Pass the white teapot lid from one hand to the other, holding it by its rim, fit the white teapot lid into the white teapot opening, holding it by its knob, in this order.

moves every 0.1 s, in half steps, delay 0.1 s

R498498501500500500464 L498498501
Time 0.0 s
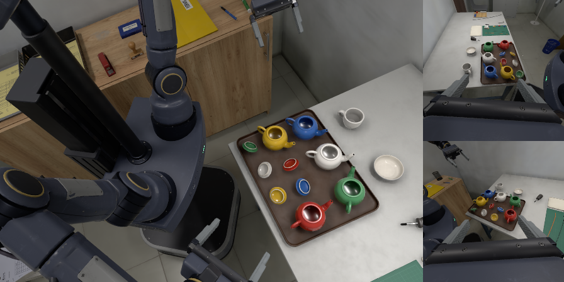C561 R491657279548551571581505441110e409591282 L529662421523560423403506476110e450593439

R500504507498502501500
R502512518498506504500
R505528537495510508500 L497500499
R511542557491516513500
R513554572488522518500
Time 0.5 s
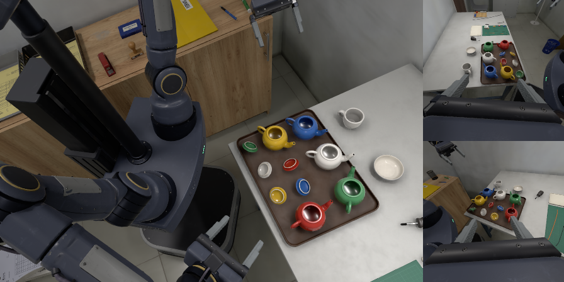C561 R492662285550555567577507437074e407591283 L529662421523560423403506476110e450593439

R514560581486524519500
R513560580486524519500
R514562581486526519500
R513558575488524518500
R511556572489522516500
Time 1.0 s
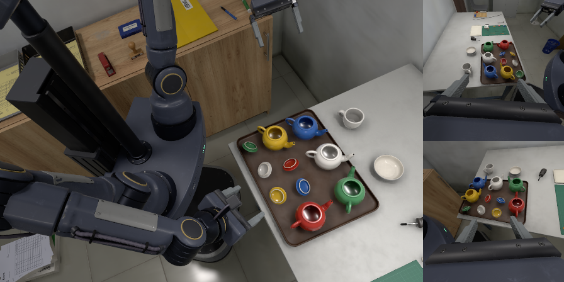C561 R497678306552571548560510421074e403591286 L529662421523560423403506476110e450593439

R510546560491518515500
R507530543494514509500
R504514524498508504500
R500508514498504504500
R501510513498504504500
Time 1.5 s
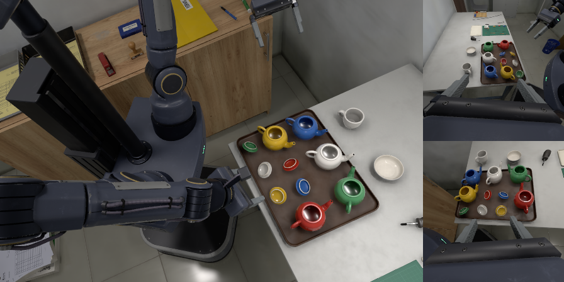C561 R499687318550579537549510413074e411591280 L529662421523560423403506476110e450593439

R501510513498506504500
R500510514
R500510514498504504500
R501510516498504504500
R501510516499504503500e522498508
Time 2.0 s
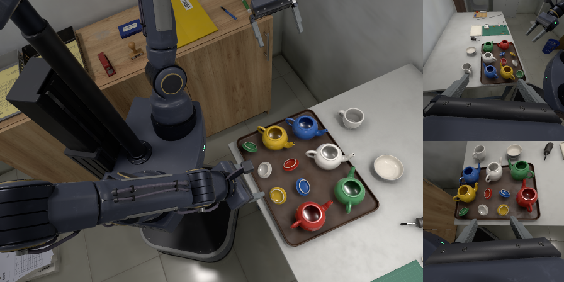C561 R499690322548581533545509411074e416592278 L529662421523560423403506476110e450593439

R500510514499506503500e521494518
R500510514498506504500e519492526
R501512516498504504500e521490532
R502512518497504502500e520488542
R501510516497506502500e518488543
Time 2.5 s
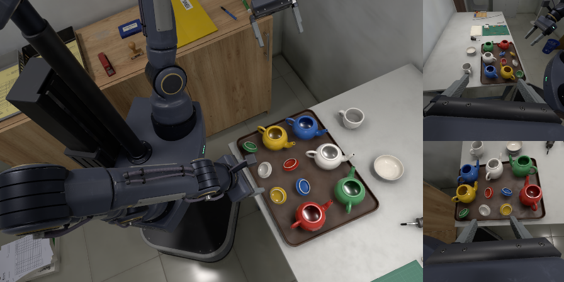C561 R500694327547583530541509409074e422590283 L529662421523560423403506476110e450593439

R499510517498506504500e517490541
R501512516498504504500e517494541
R501512516496504505500
R501512516496506505500
R501510516498506504500
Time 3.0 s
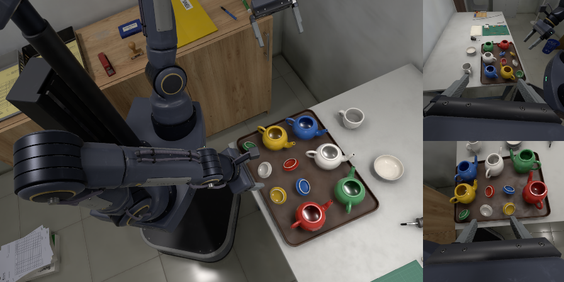C561 R501697331545586525536508407074e426588295 L529662421523560423403506476110e450593439

R501510516497504502500
R504524528494508506500
R509546551491516513500
R514562558489522516500
R515568545488524518500
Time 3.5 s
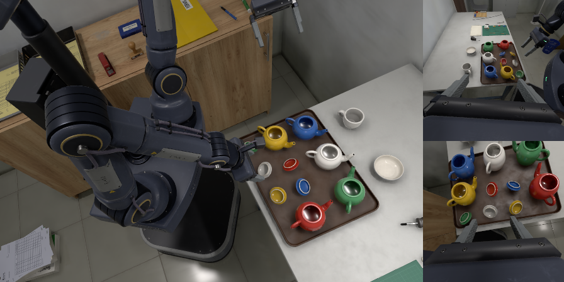C561 R503705340540590515526505403074e433588313 L529662421523560423403506476110e450593439

R512558523491520515500
R507538507494512509500
R502520499498506504500
hold
hold
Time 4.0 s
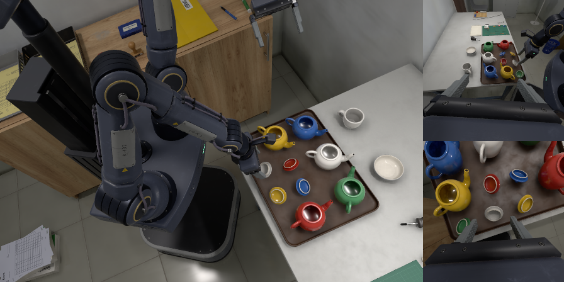C561 R505716345532595504512500401074e442596339 L529662421523560423403506476110e450593439

R497498499500500500500
hold
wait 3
R498498497
hold
hold
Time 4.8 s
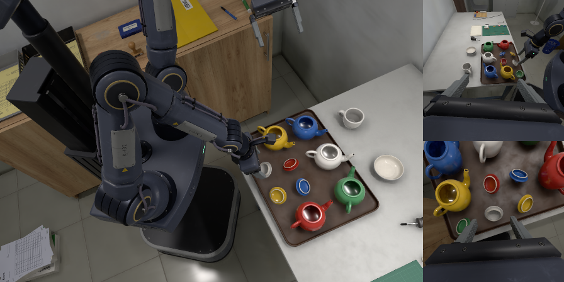C561 R505716345532595504512500401074e442596339 L529662421523560423403506476110e450593439

hold
R500506500
R504518500500502500500e517512515
R509536499500504500500e532522524
R513548499500504500500e546530523
R514546500e547528515
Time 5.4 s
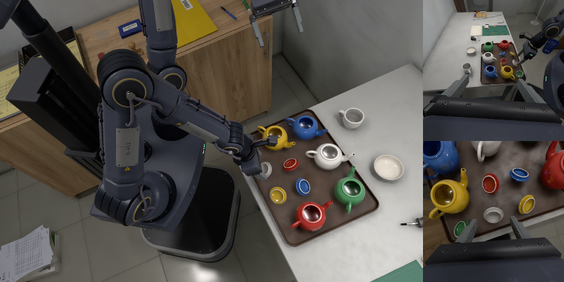C561 R506720345532595503511500401074e446599342 L529662421523560423403506476110e450593439

R512538500e541524509
R506526498
R504516500
hold
hold
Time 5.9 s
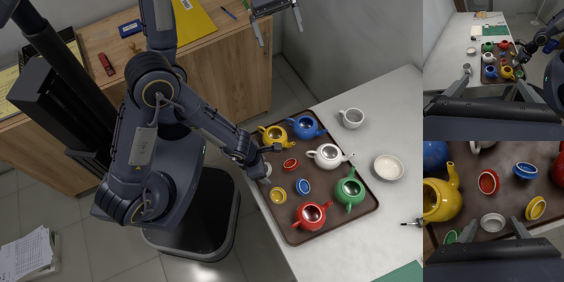C561 R510730345532595503510500401074e455604344 L529662421523560423403506476110e450593439

R497498499500500500460
R496498498500502500460
R499498498500500500460
R499500498500500500460
R499500498500500500460
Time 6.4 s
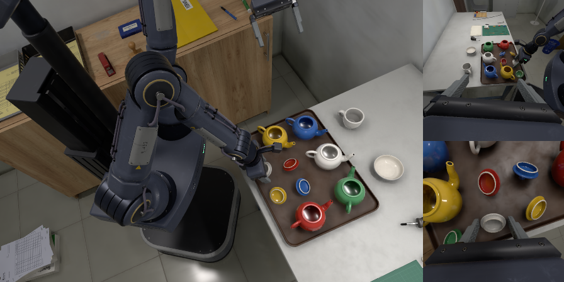C561 R510730345532595503510500400057e455604344 L529662421523560423403506476110e450593439

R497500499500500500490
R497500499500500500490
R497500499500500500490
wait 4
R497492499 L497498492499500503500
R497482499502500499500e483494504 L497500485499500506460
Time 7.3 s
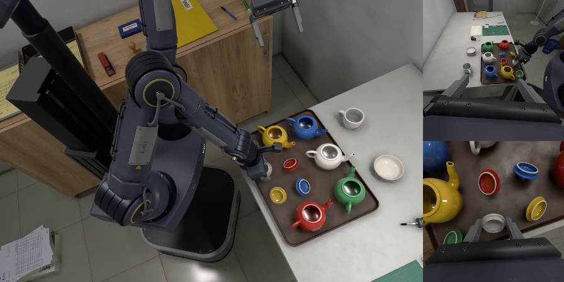C561 R510730345532595503510500400052e455605344 L529662421523560423403506476110e450593439

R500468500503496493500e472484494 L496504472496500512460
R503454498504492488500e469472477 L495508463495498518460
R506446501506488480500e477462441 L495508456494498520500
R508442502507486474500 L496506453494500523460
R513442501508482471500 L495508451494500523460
